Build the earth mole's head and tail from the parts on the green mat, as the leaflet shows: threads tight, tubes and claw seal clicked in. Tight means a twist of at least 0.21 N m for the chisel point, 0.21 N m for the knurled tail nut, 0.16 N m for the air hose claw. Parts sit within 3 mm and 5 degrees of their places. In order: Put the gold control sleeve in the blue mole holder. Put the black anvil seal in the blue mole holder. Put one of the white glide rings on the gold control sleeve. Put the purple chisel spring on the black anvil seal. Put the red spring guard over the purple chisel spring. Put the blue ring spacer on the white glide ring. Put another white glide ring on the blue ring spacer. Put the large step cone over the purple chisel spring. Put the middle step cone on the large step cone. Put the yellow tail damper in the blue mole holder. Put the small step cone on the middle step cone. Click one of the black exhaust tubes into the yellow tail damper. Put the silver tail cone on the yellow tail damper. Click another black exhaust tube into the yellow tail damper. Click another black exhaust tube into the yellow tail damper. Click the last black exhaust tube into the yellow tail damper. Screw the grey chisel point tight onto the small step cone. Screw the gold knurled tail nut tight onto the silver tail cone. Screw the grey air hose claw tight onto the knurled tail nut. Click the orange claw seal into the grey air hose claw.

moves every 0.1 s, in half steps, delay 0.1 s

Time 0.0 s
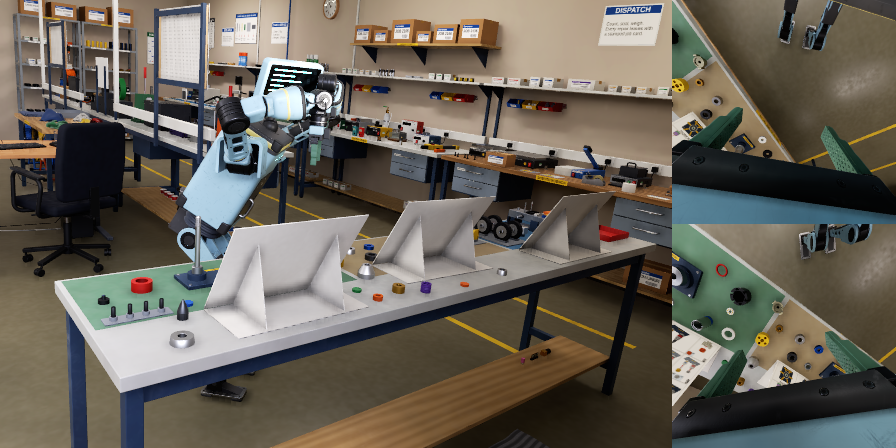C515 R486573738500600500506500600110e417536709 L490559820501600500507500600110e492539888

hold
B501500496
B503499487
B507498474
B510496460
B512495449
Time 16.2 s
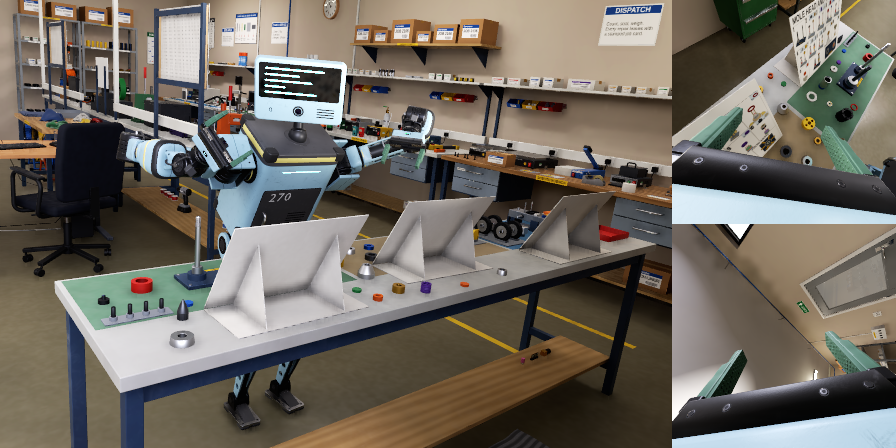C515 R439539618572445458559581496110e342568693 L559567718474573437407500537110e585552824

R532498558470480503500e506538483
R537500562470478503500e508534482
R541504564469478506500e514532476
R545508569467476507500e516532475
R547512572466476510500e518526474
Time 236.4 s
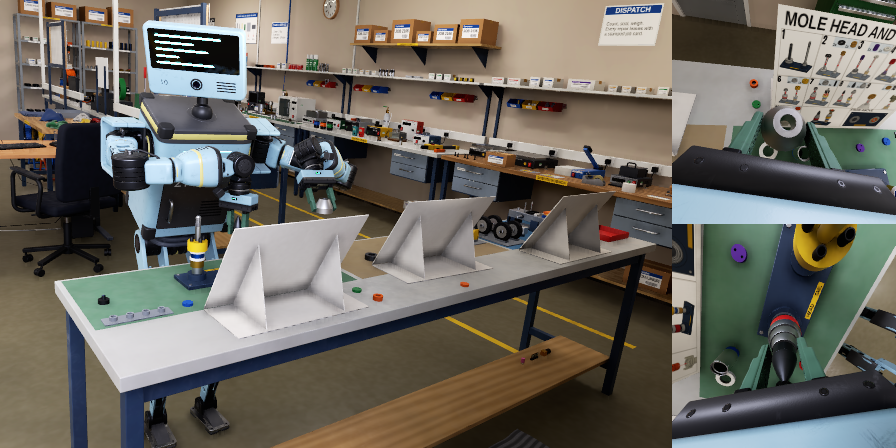C515 R433623658499600500404499527036e365573622 L499598661532573440412500453057e512585759

R500500500499396498500
R498500501498396501500e499490498
R498500501498398501500
R500500500500398500500
R500500500500398500500
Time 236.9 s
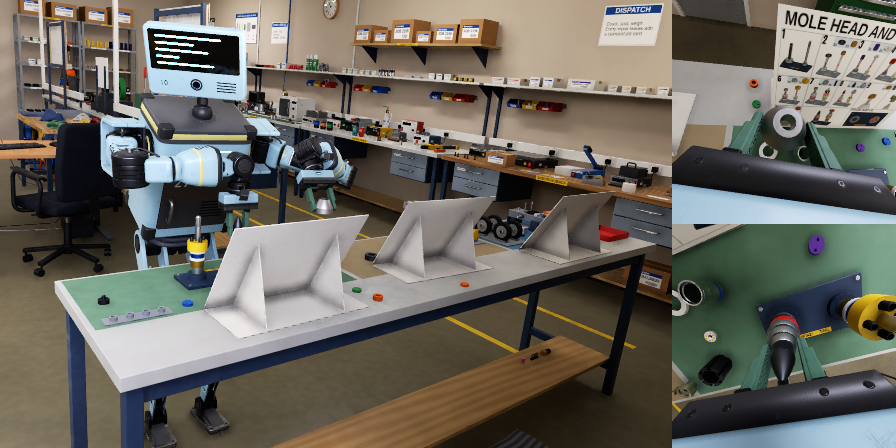C515 R433623658500600500423500436036e365571622 L499598661532573440412500453057e512585758

R500500500500398500500
R498500501498398501500
R498500501498398501500
R500500500500398500500
R500500500500398500500
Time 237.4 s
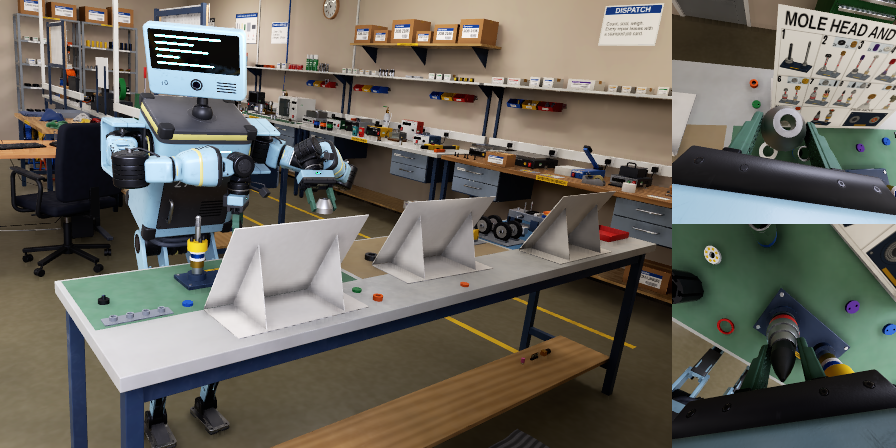C515 R433623658500600500519500402036e365571622 L499598661532573440412500453057e512585758

R500500500500398500500
R500500500498398501500
R500500500498398501500e500492500
R500500500500404500500
R500500500500442500500
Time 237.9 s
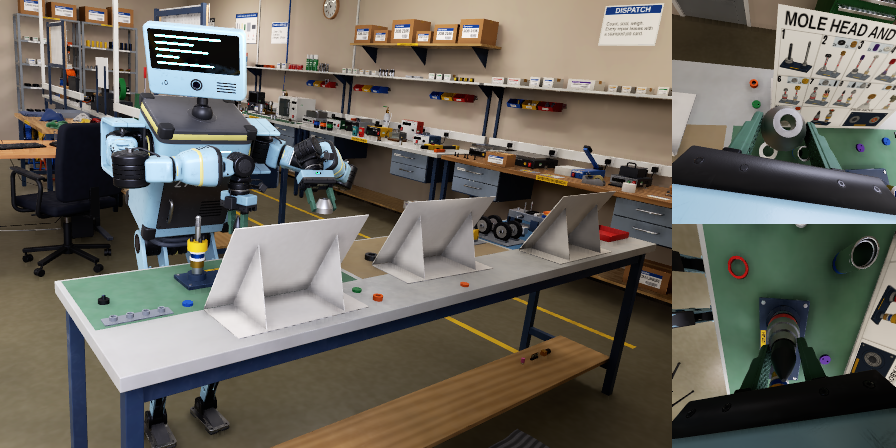C515 R433623658500600499592500460036e365570622 L499598661532573440412500453057e512585758

R500502500500480500500
hold
R500500500500500500464
hold
hold
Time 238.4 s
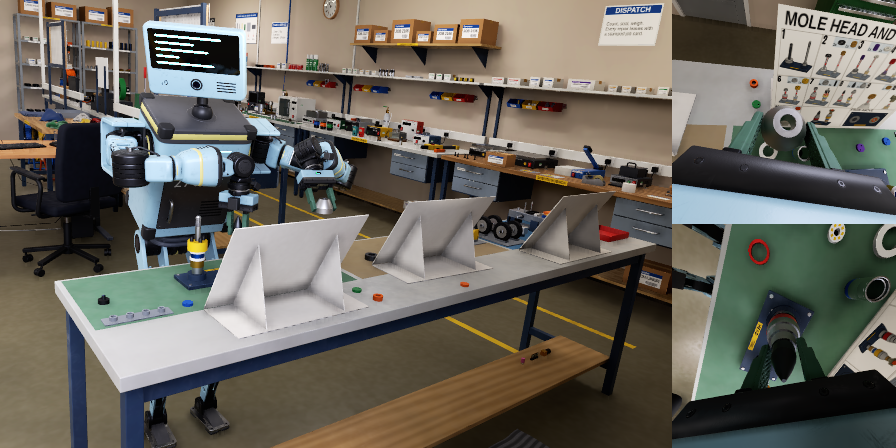C515 R433623658500600500597500477033e365571622 L499598661532573440412500453057e512585758

hold
R498500501500508500500
R498500501500546500500
R500500500502586499500
R500500500502606499500
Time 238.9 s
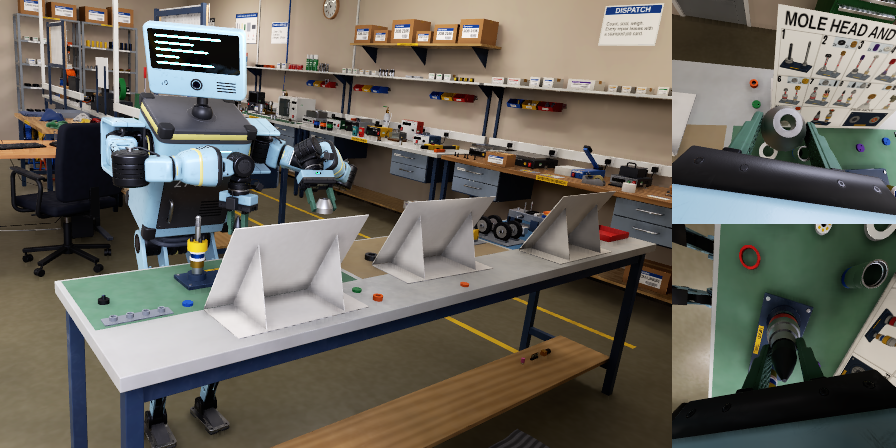C515 R433623658500600500584500446033e365571622 L499598661532573440412500453057e512585759

R500500500500610500500
R500500500500608500500e500496500
R500500500500608500500
R502500499500610500500
R502500499500610500500
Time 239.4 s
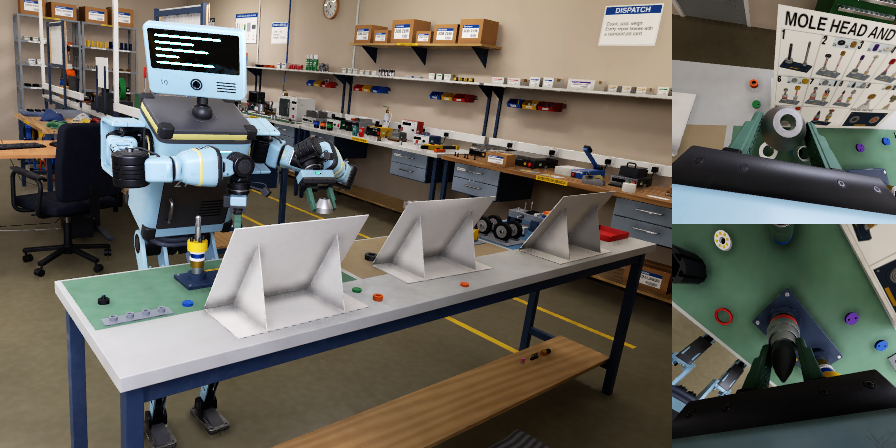C515 R433623659499600500506500400033e365571622 L499598661532573440412500453057e512585759

R501500497501608497500
R501500497501610497500
R501500497500610500500e500498500
R501502497500612500500
R501502497500612500500
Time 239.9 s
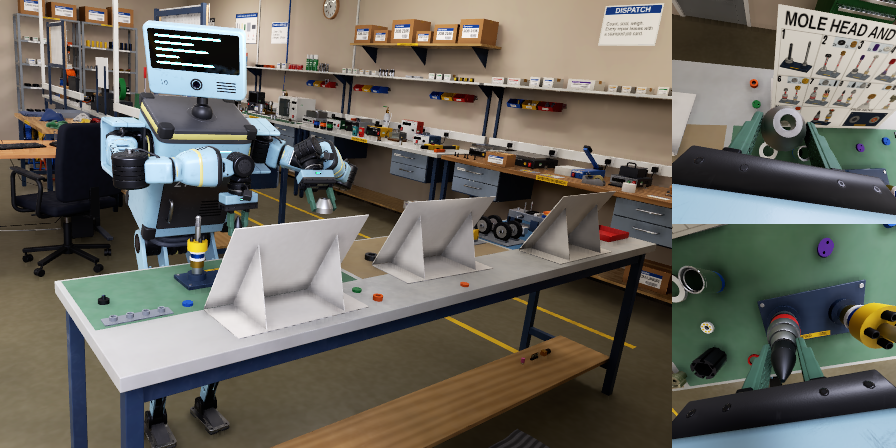C515 R433623659500600500418500443033e365572622 L499598661532573440412500453057e512585759

R500502496500610500500
R500502496500608500500
R500502496500604500500
R500502496498564501500
R498502497498522501500
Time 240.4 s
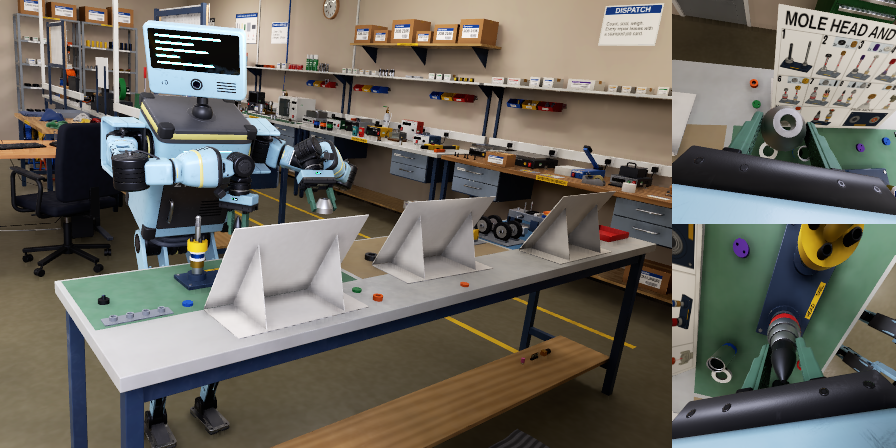C515 R433623659500600501408499539033e366573622 L499598661532573440412500453057e512585759

Re496492497
hold
hold
R498502497499500498510
R498502497499500498503
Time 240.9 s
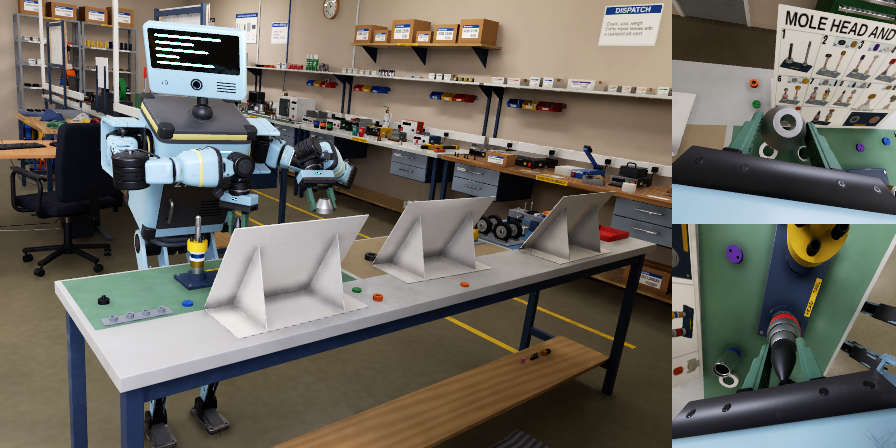C515 R433623659500600500409500540033e365572622 L499598661532573440412500453057e512585759

R498502497498498501500
hold
hold
R500500500500500500500
hold
hold
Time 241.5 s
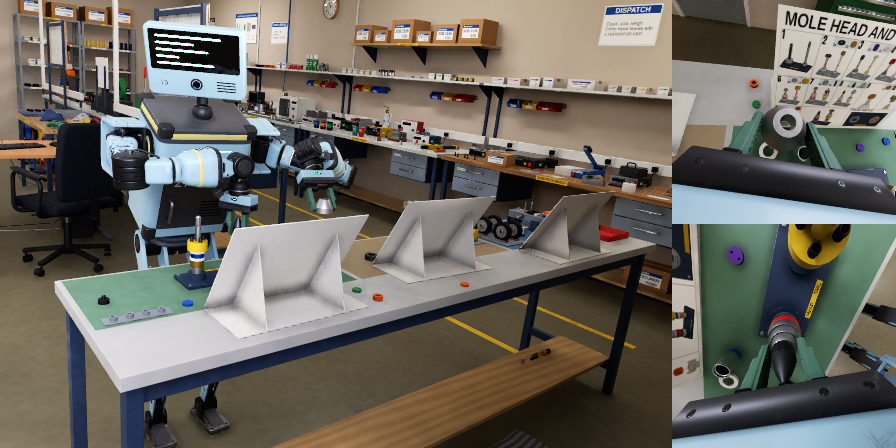C515 R433623658500600500408500540036e365572622 L499598661532573440412500453057e512585758

hold
R500500500500458500500
R500500500500414500500
R500500500500398500500
R500500500500398500500
R500500500498398501500
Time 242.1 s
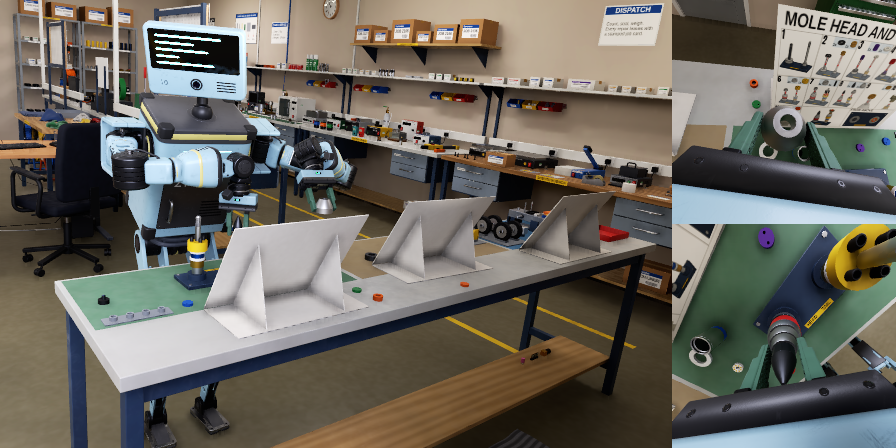C515 R433623658500600500401500490036e365572622 L499598661532573440412500453057e512585759

R498500501497398499500
R498500501500400500500
R500500500500398500500
R500500500500396500500
R500500500500398500500
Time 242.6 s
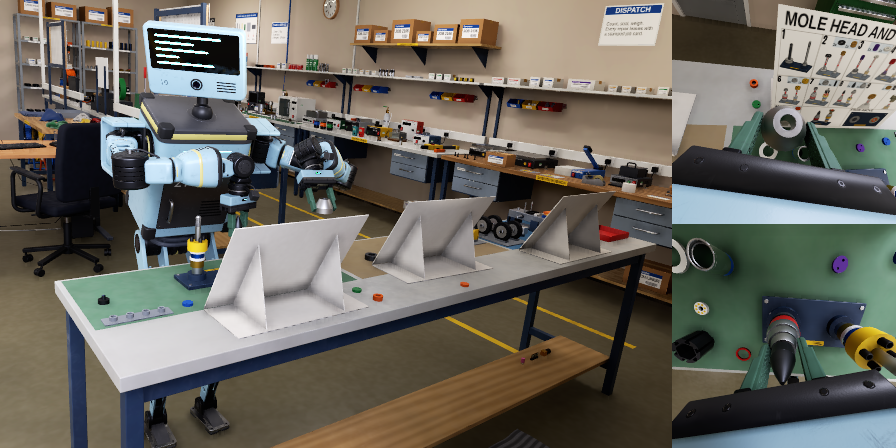C515 R433623658500600500452500412036e365572622 L499598661532573440412500453057e512585759

R500500500498398501500e500492500
R500500500498398501500
R500500500500398500500
R498502501500398500500
R500500500500396500500
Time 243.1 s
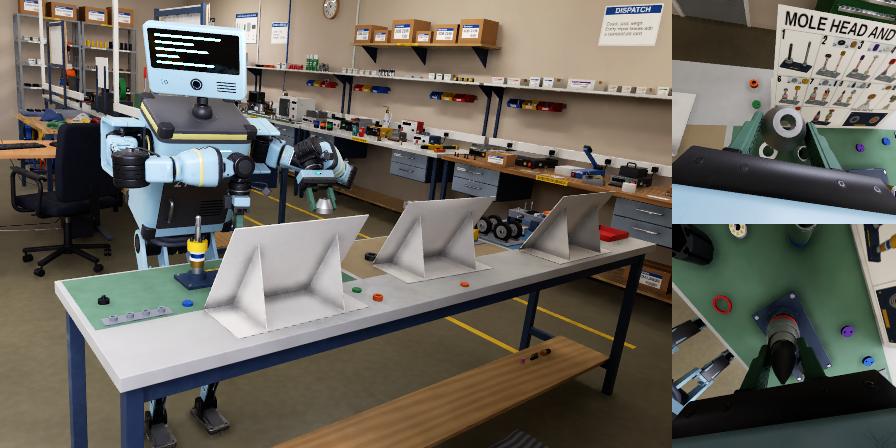C515 R433623658500600500545500410036e365571622 L499598661532573440412500453057e512585759

R500500500500398500500
R500500500500398500500
R500500500500404500500
R500500500500442500500
R500500500500480500500
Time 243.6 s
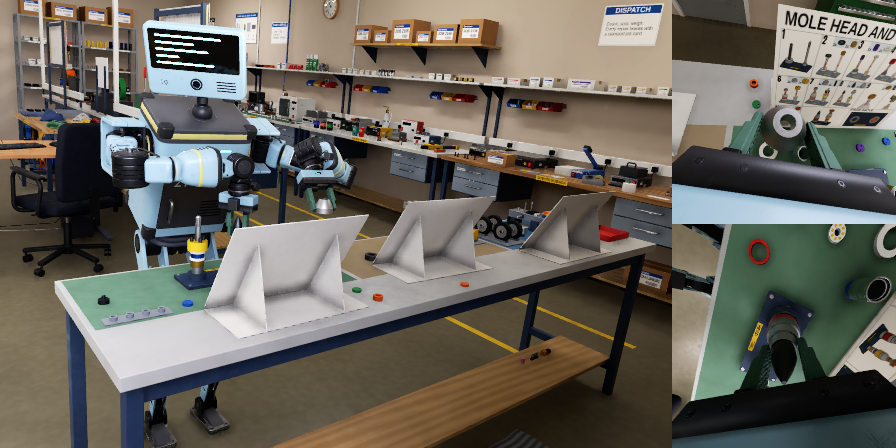C515 R433623658500600500599500485036e365571622 L499598661532573440412500453057e512585759

hold
R498500501500500500464
hold
hold
hold
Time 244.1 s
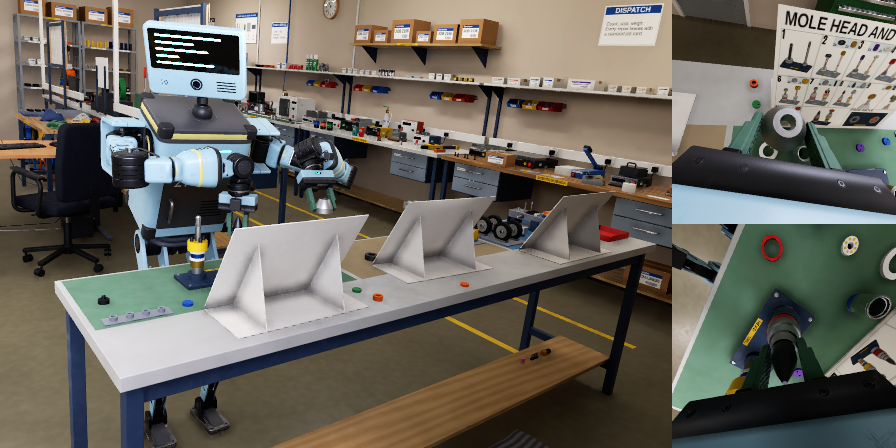C515 R433623658500600500600500494034e365571622 L499598661532573440412500453057e512585759

R500498500500508500500
R500500500500542500500
R500500500500580500500e503494501
R500500500500598500500
R500500500500598500500
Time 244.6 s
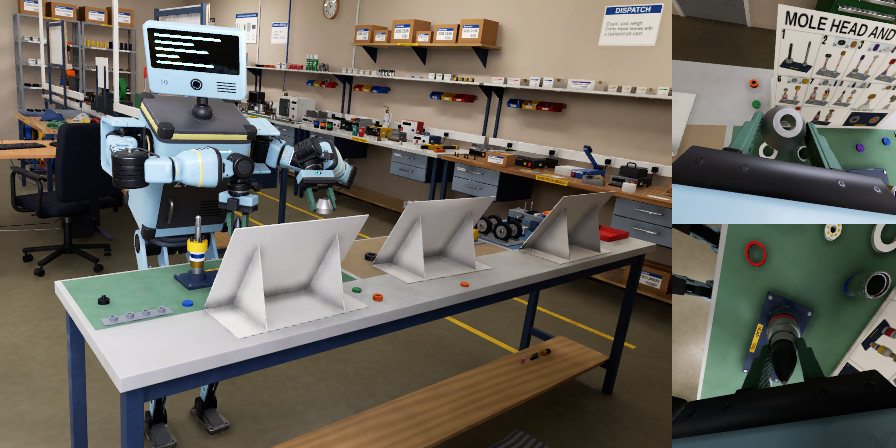C515 R433623658500600500589500454034e365571622 L499598661532573440412500453057e512585759

R500500500500598500500
R500500500502600499500
R500500500502602499500
R500500500500602500500
R502500499500600500500
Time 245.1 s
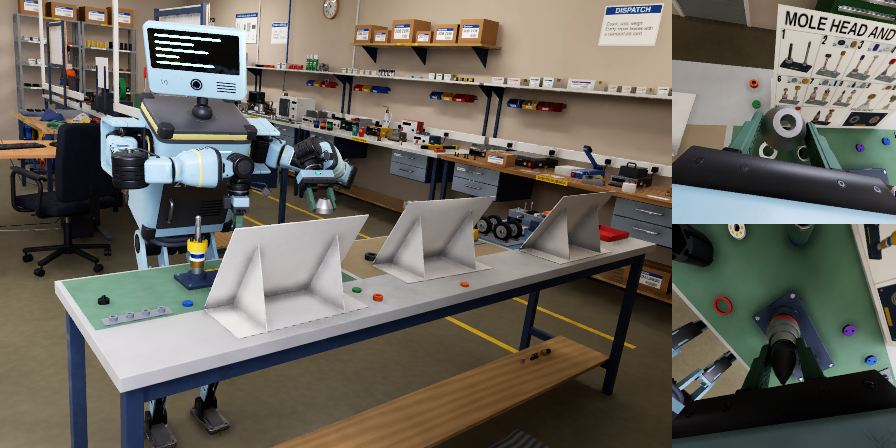C515 R433623659500600500525500403034e365572622 L499598661532573440412500453057e512585759

R501500497500600500500e500496500
R501500497500600500500
R501500497499600498500
R501502497499600498500
R501502497500600500500
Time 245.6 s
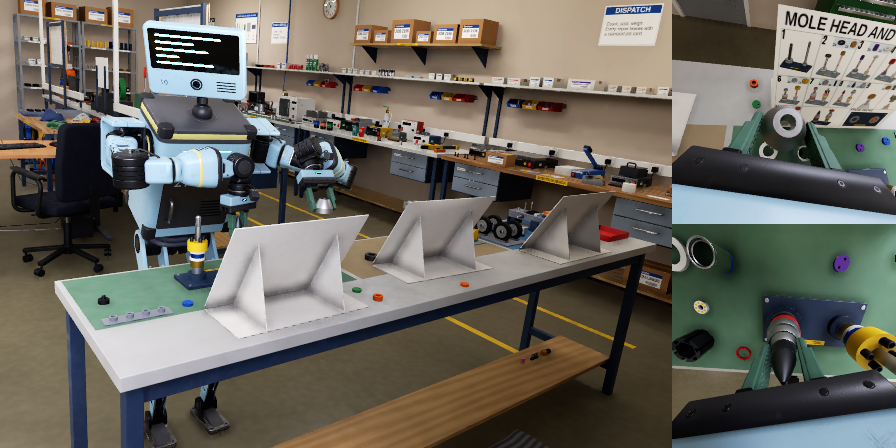C515 R433623659500600500436500423034e365572622 L499598661532573440412500453057e512585759

R501502497500602500500
R500502496500600500500
R500502496500600500500e499498498
R500502496500600500500
R498502497500602500500
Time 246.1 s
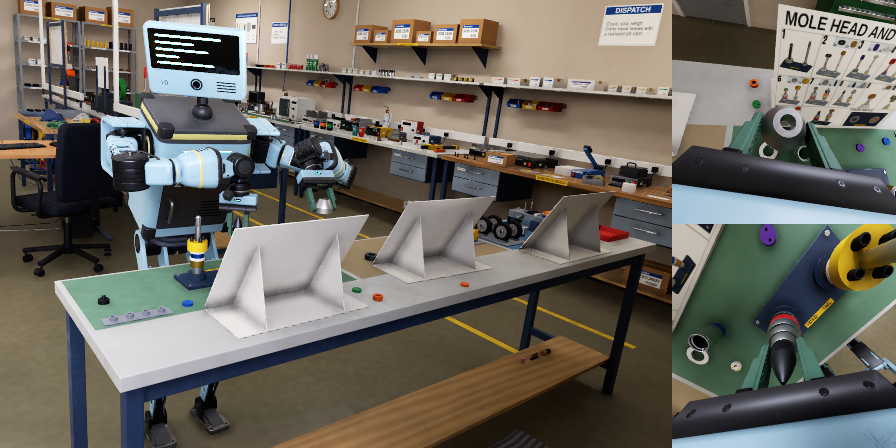C515 R433623659500600500400500506034e365573622 L499598661532573440412500453057e512585759

R498502497500594500500
R498502497498558501500
R498502497498520501500
hold
hold
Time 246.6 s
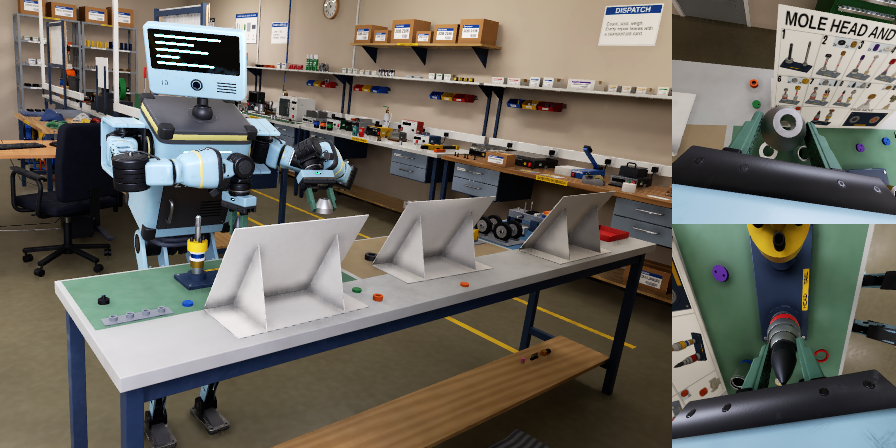C515 R433623659500600500424500565034e366574622 L499598661532573440412500453057e512585758

R498502497500500500510
hold
hold
hold
hold
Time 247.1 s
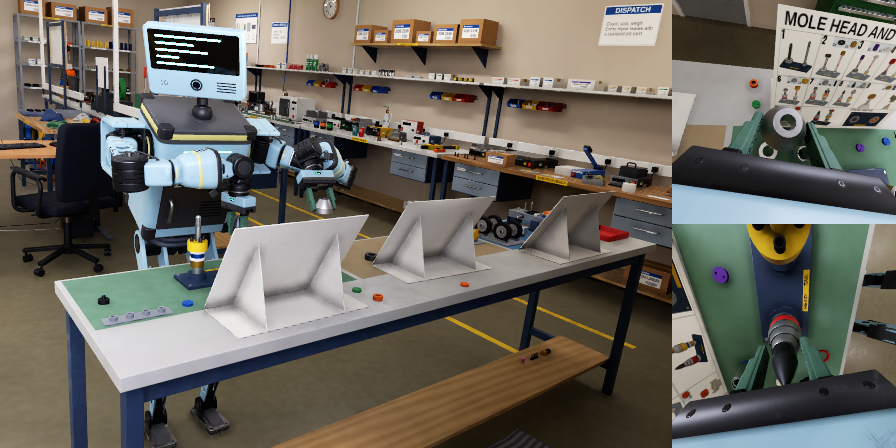C515 R433624658500600501424500565044e365574622 L499598661532573440412500453057e512585758

R500500500498500501492
hold
hold
hold
hold
R500500500500456500500
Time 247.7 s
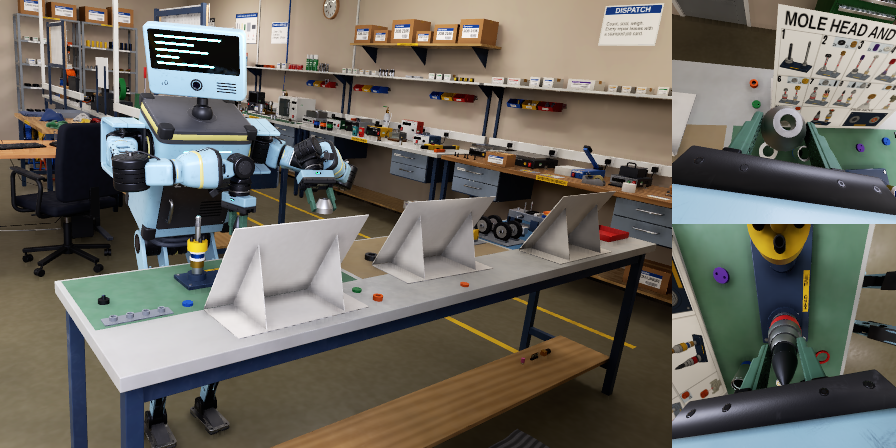C515 R433624658499600500424500565036e366574622 L499598661532573440412500453057e512585758

R500500500500414500500
R500500500500398500500
R498500501500398500500
R498500501500398500500
R500500500500396500500e497490499
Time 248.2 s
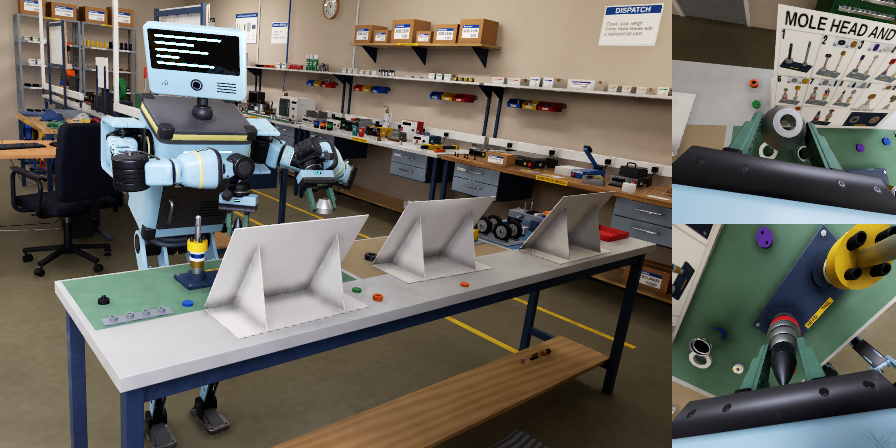C515 R433624658499600500400499491036e365573622 L499598661532573440412500453057e512585758

R500500500500396500500
R500500500499398498500
R498502501500398500500
R500500500498398501500
R500500500498398501500
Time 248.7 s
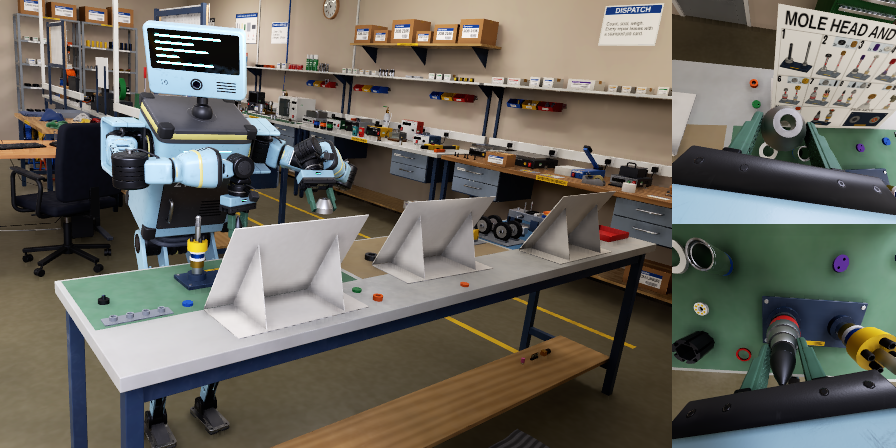C515 R433624658500600500460500408036e365572622 L499598661532573440412500453057e512585759

R499500498500398500500
R497500499500398500500
R497500499500398500500
R500502500500396500500
R500500500500398500500
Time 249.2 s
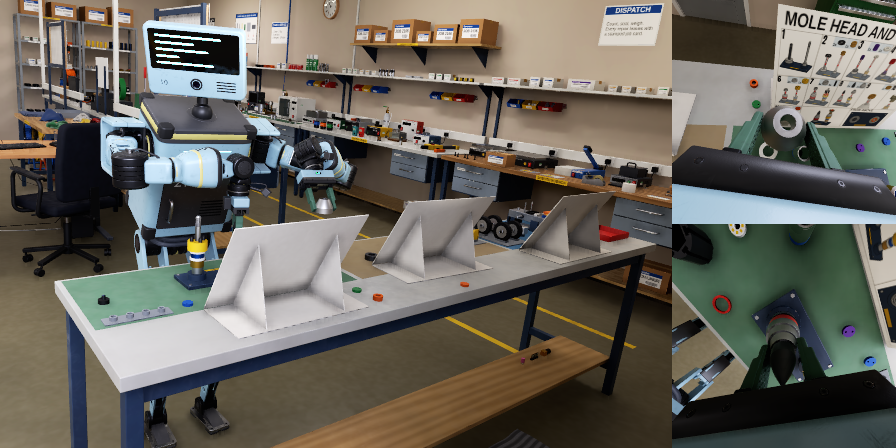C515 R433624658500600500545500411036e365572622 L499598661532573440412500453057e512585759

R500500500499398498500
R500500500499404498500e500490500
R500500500498442501500
R501500502500478500500
hold
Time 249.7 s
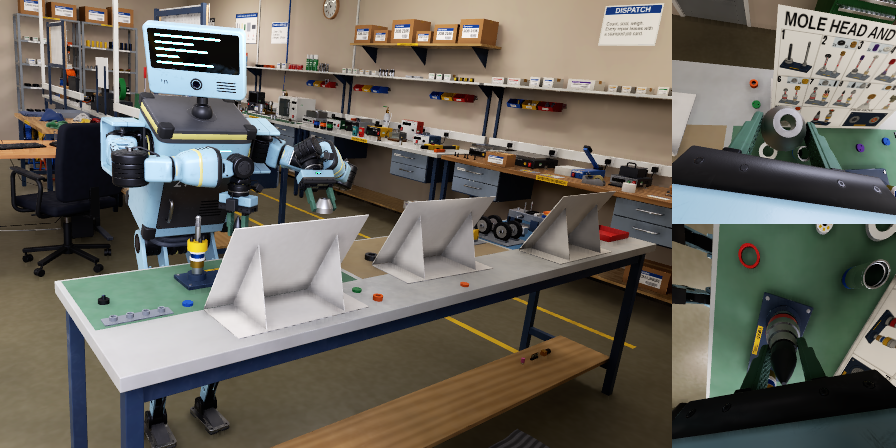C515 R433624658500600500594500465036e365571622 L499598661532573440412500453057e512585759

R500500500500502500464
hold
hold
hold
R498498501500506500500
R498498501500546500500
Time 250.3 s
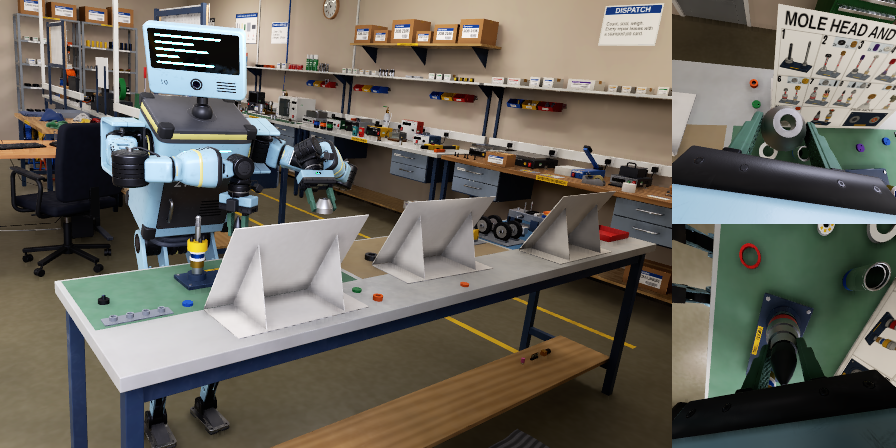C515 R433624658500600500593500464034e365571622 L499598661532573440412500453057e512585759

R500500500500588500500
R500500500502606499500
R500500500502608499500
R500500500500608500500
R500500500500610500500
